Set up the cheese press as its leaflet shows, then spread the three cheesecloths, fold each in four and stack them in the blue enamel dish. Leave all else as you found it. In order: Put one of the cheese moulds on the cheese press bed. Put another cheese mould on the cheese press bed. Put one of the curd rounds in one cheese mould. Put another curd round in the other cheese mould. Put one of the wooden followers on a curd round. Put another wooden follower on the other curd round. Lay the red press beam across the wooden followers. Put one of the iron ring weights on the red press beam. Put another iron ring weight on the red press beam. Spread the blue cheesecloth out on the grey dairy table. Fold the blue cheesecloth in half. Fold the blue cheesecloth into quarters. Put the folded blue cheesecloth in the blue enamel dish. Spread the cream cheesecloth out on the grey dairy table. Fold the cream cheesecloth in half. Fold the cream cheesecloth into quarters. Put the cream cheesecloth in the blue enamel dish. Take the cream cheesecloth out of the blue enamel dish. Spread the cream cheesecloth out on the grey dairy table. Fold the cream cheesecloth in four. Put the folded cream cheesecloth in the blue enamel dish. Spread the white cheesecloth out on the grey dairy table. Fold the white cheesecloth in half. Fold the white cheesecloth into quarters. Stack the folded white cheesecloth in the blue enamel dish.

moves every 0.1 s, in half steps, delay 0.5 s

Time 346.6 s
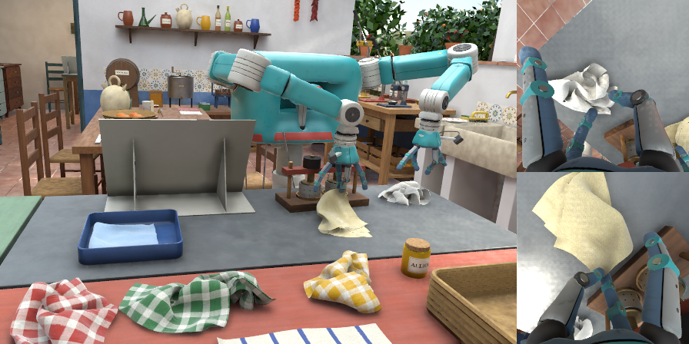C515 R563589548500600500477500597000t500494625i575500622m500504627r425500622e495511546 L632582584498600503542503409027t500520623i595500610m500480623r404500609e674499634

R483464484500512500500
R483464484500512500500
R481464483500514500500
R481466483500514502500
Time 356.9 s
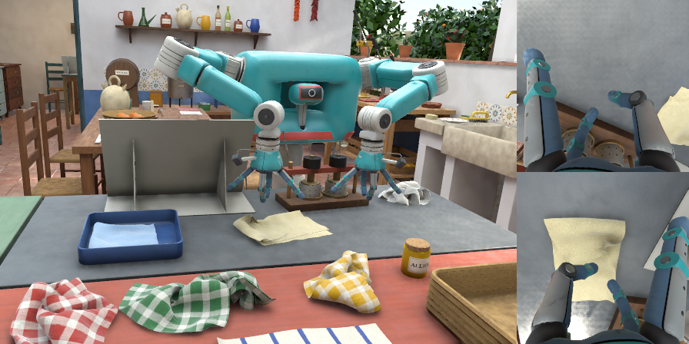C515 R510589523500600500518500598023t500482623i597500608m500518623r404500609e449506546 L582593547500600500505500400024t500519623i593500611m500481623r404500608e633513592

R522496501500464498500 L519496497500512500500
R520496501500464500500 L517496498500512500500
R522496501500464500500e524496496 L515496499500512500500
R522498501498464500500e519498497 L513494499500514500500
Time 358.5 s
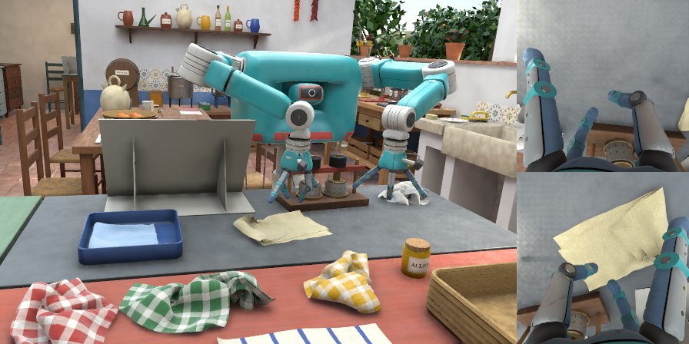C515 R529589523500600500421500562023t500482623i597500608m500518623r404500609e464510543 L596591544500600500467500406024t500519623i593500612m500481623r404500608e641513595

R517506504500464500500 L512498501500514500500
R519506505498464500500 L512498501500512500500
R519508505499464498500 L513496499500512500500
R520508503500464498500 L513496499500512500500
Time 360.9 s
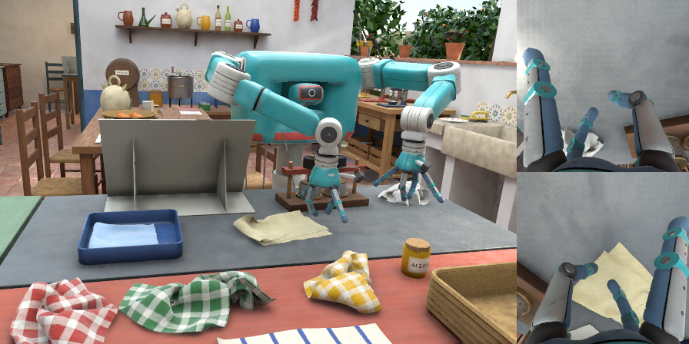C515 R548601524500600500411500455023t500482623i597500608m500518623r404500609e483521543 L607591542500600500434500425024t500519623i593500612m500481623r404500608e646514598

R500508502
hold
Rm500500501
hold
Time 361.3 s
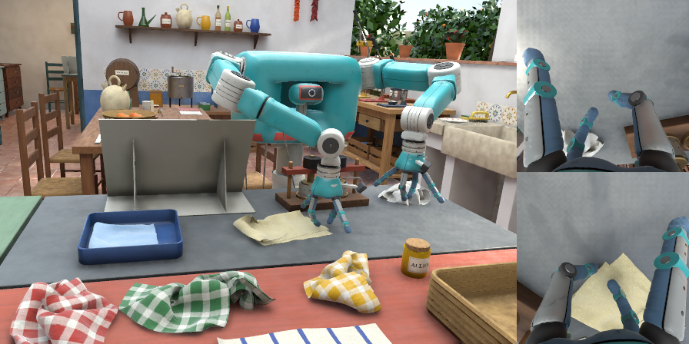C515 R549607524500600500413500451023t500482623i597500608m500518623r404500609e485526544 L607591542500600500434500425024t500519623i593500612m500481623r404500608e646514598

Rt500503500m500498501
Rt500504501m500496501
Rt500504500
Rt500505500m500496500
Rt500505500m500496501
Rt500505500m500496500
Rt500505500m500496501
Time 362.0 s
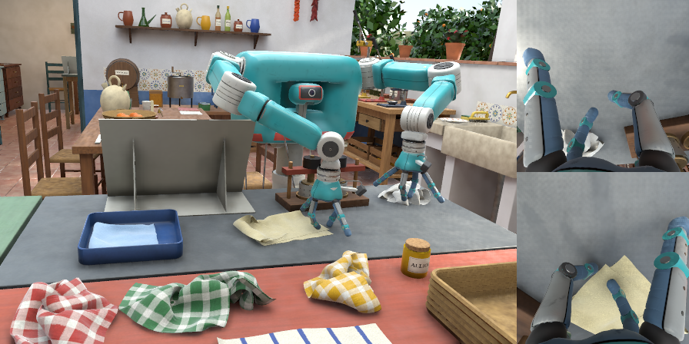C515 R549608524500600500413500451020t500483623i597500608m500516623r404500609e485526544 L607591542500600500434500425024t500519623i593500612m500481623r404500608e646514598

Rt500506500m500496501
Rt500506499m500495500
Rt500507499m500500499
Rt500509495i499500501m500489494
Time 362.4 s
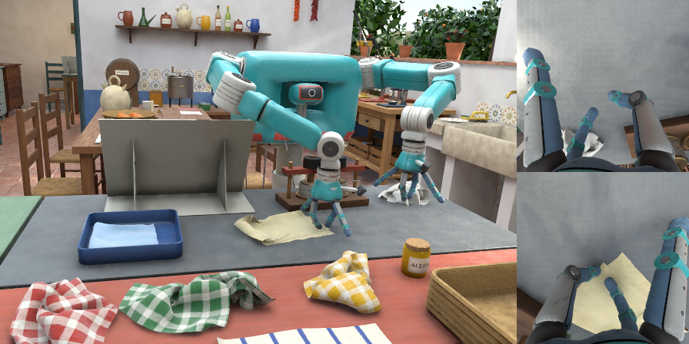C515 R549608524500600500413500451009t500488623i597500608m500511623r404500609e485526544 L607591542500600500434500425024t500519623i593500612m500481623r404500608e646514598

Rt500518488i497500502m500474482r504500503
Rt500524479i495500505m500464468r505500504
Rt500525477i495500504m500464464r505500504
Ri495500504r505500504
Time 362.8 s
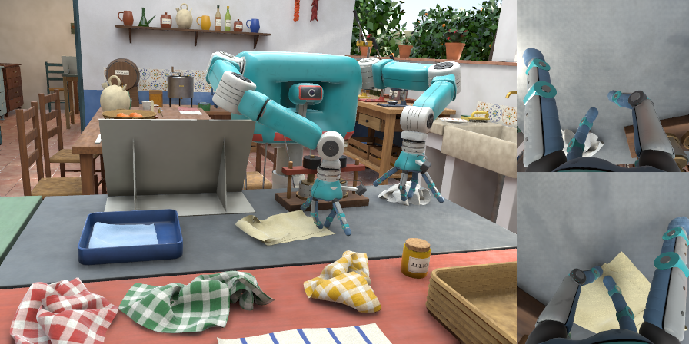C515 R549608524500600500413500451002t500493624i597500608m500509624r404500609e485526544 L607591542500600500434500425024t500519623i593500612m500481623r404500608e646514598

Ri495500504m500465465r505500504
Rt500524478i495500504r506500504
Ri494500504r506500504
Rr506500504
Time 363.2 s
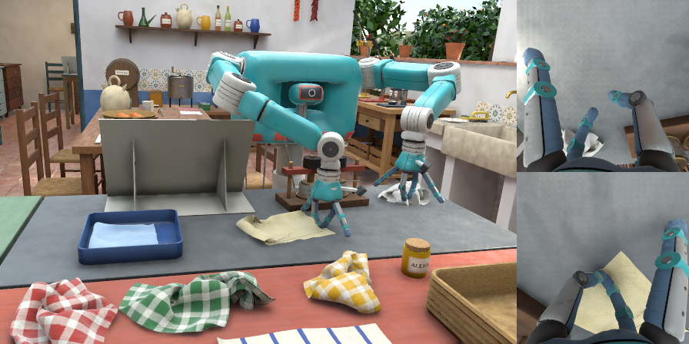C515 R549608524500600500413500451000t500498622i593500611m500504621r407500611e485526544 L607591542500600500434500425024t500519623i593500612m500481623r404500608e646514598

R500496500r506500503
R500490500i496500502r506500503
R503482503i496500502
R509474504t500524479i496500502r505500502
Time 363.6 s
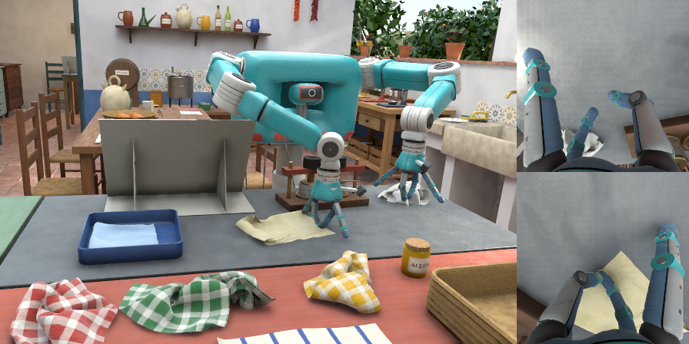C515 R549608524500600500413500451000t500498621i588500615m500504621r413500616e485526544 L607591542500600500434500425024t500519623i593500612m500481623r404500608e646514598

R515470506i496500502r504500502
R523476508i496500502
R529482507500502500500i496500502
R529486507
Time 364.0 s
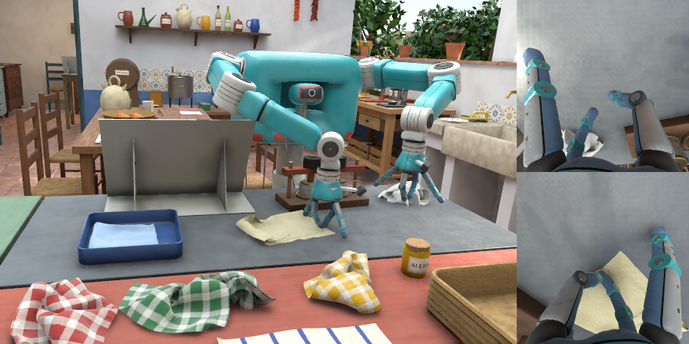C515 R549607524500600500413500451000t500498621i582500619m500504621r420500620e485525544 L607591542500600500434500425024t500519623i593500612m500481623r404500608e646514598

R527490509500502500500m500466465
R519492507t500519484i495500502m500471474r505500502
R513492505t500512490i494500503m500479483r506500502
Rt500506494i494500502m500487491r506500502
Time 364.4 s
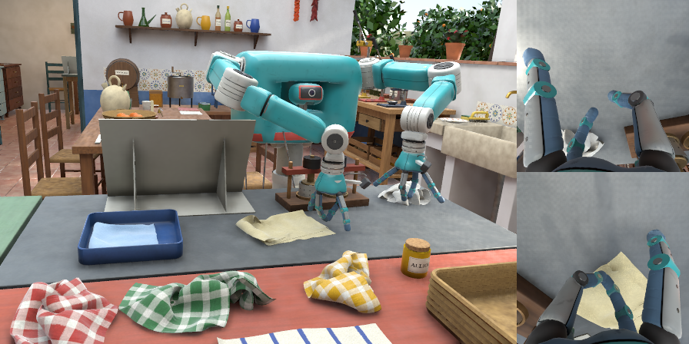C515 R553603525500600501413500451000t500498621i578500621m500504621r424500622e489523545 L607591542500600500434500425024t500519623i593500612m500481623r404500608e646514598

Rt500499499i494500502m500498498r506500502
R500498502t500498499i501500499m500501500r498500499
Ri509500496m500502500r491500496
Rt500489501i527500484m500512502r473500485
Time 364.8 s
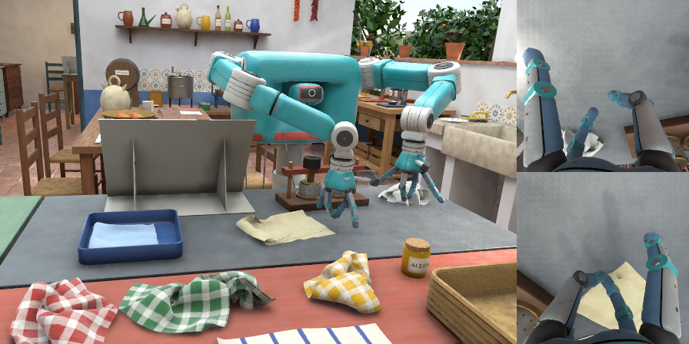C515 R558601526500600501412500452000t500498621i574500623m500504621r427500623e493523546 L607591542500600500434500425024t500519623i593500612m500481623r404500608e646514598

R494498499t500483502m500518503
R488498497t500485502m500516502r485500490
R483498494t500492501m500509501r493500494
R480500491t500499500
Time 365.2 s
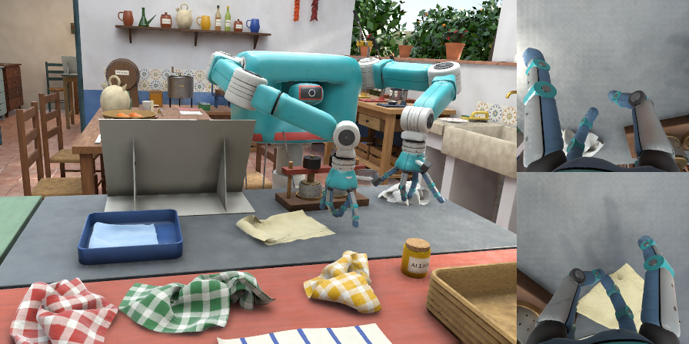C515 R559601526500600501412500452000t500494621i570500624m500505621r431500624e493523546 L607591542500600500434500425024t500519623i593500612m500481623r404500608e646514598

R478500490
R477502492m500499500
R479504493t500501500
R483506496t500501500
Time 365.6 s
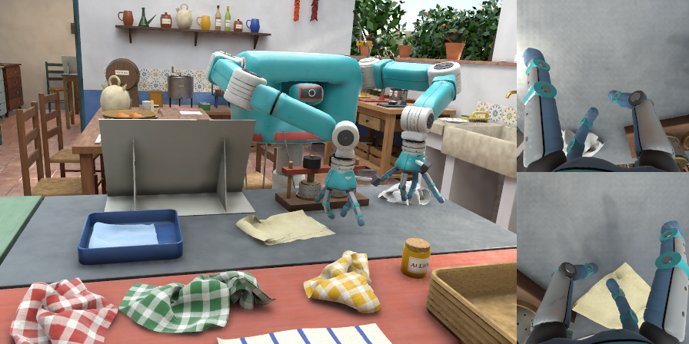C515 R557601526500600501412500452028t500478623i594500610m500520623r407500611e491523545 L607591542500600500434500425024t500519623i593500612m500481623r404500608e646514598

R488506497
R490502498t500501500
Rm500499500
R498498501
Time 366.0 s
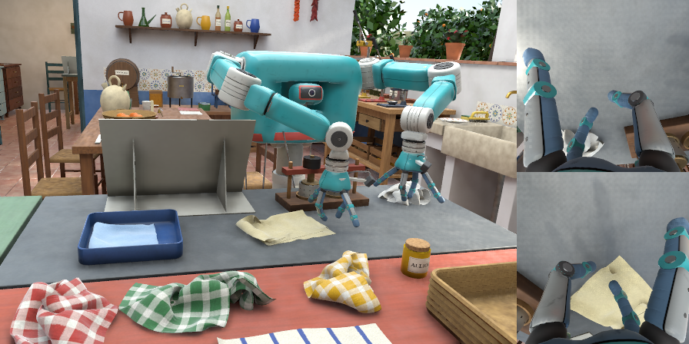C515 R553602523500600501412500452030t500478623i596500609m500521623r404500609e487523544 L607591542500600500434500425024t500519623i593500612m500481623r404500608e646514598

hold
hold
R500506502
R500514502
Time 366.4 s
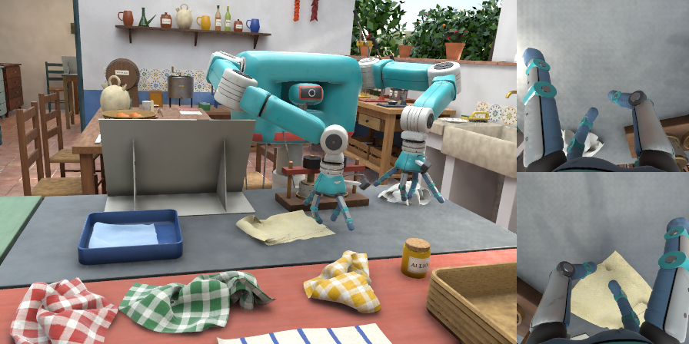C515 R550603522500600501412500452028t500480623i596500609m500521623r404500608e486524544 L607591542500600500434500425024t500519623i593500612m500481623r404500608e646514598

R500518502
R500518502
hold
R500502502
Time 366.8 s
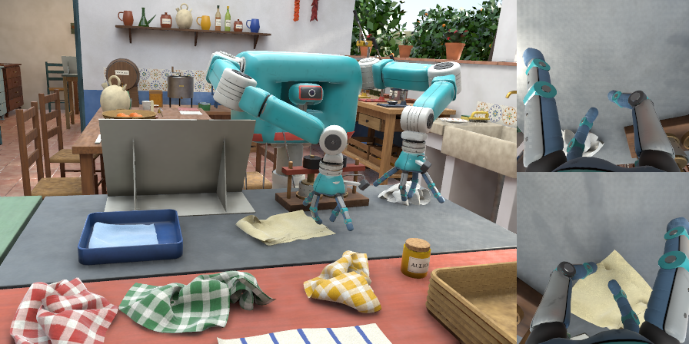C515 R550604522500600501412500452027t500480623i596500609m500520623r404500608e486524544 L607591542500600500434500425024t500519623i593500612m500481623r404500608e646514598

hold
hold
Rt500503500m500496500
Rt500504500m500495500
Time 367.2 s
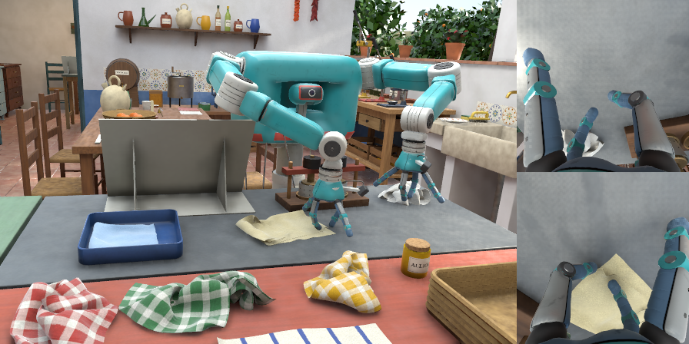C515 R550608522500600501412500452026t500480623i596500609m500520623r404500608e487527545 L607591542500600500434500425024t500519623i593500612m500481623r404500608e646514598

Rt500504500m500495500
Rt500504500m500495500
Rt500504500m500495500
Rt500504500m500495500
Rt500504500m500495500
Rt500504500m500495500
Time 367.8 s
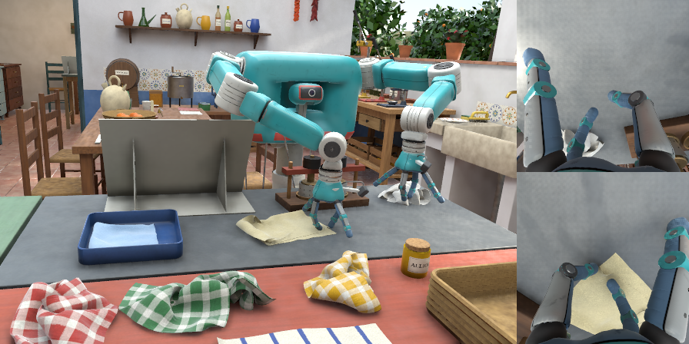C515 R550608522500600501412500452019t500483623i596500609m500516623r404500608e487527545 L607591542500600500434500425024t500519623i593500612m500481623r404500608e646514598

Rt500505500m500495500
Rt500505500m500495500
Rt500505500m500495500
Rt500505500m500494502
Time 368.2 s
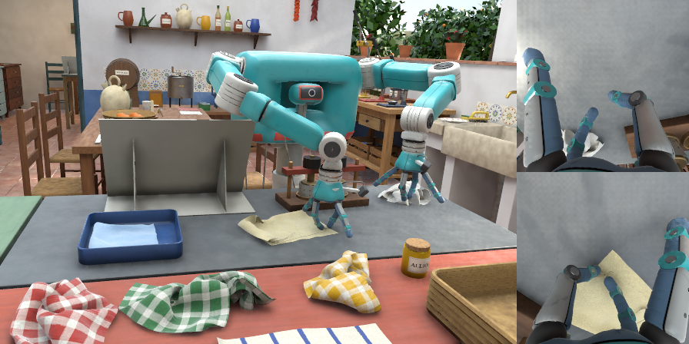C515 R550608522500600501412500452009t500488623i596500609m500510623r404500608e487527545 L607591542500600500434500425024t500519623i593500612m500481623r404500608e646514598

Rt500506500m500494502
Rt500506499m500499499
R500504502t500515491i499500502m500478488r502500502
Rt500526481i497500503m500460471r505500504
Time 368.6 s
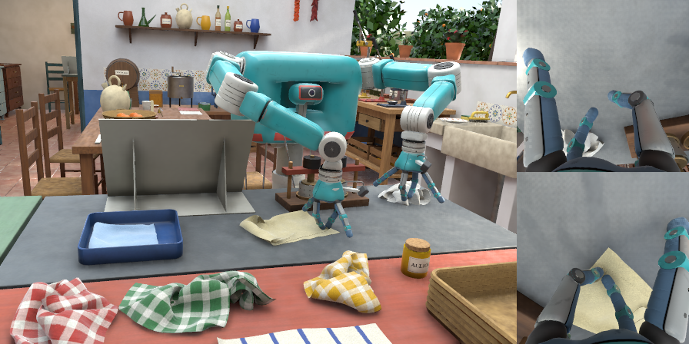C515 R550608522500600501412500452001t500492624i596500609m500506624r404500608e487527545 L607591542500600500434500425024t500519623i593500612m500481623r404500608e646514598

Rt500532472i495500504m500450455
Ri493500506m500453454r505500504
Rt500528475i494500505m500453453r505500504
Ri496500503r505500504
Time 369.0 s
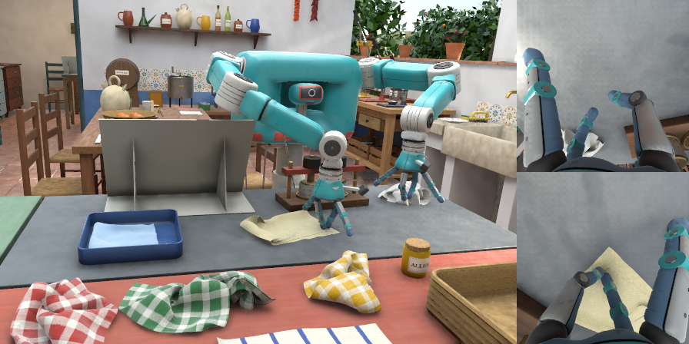C515 R550607522500600500412500452000t500494625i596500609m500505626r404500609e487526545 L607591542500600500434500425024t500519623i593500612m500481623r404500608e646514598

Ri497500502r506500504
R498502501r506500504
R500494502i498500501r506500504e504490499
R501486502i498500501r506500503e502486499
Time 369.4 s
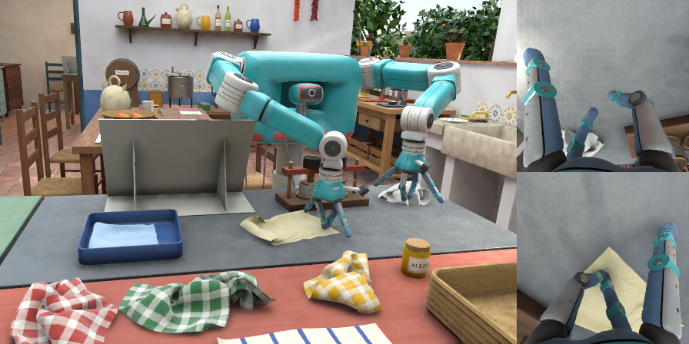C515 R550607522500600500412500452000t500497623i589500615m500502626r410500613e487527545 L607591542500600500434500425024t500519623i593500612m500481623r404500608e646514598

R507476504i497500502
R515468506i496500502r503500502
R521472507r504500502
R523482508i498500501
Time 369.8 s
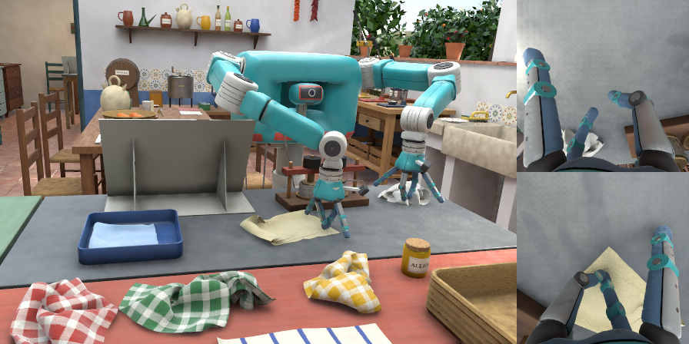C515 R550607523500600501412500452000t500497623i585500617m500502626r416500618e487526544 L607591542500600500434500425024t500519623i593500612m500481623r404500608e646514598

R521488507i497500501r501500501
R515490506t500510494i498500501m500482489r500500499
R507494504i501500499m500485486r495500497
Ri505500497m500484486r494500496
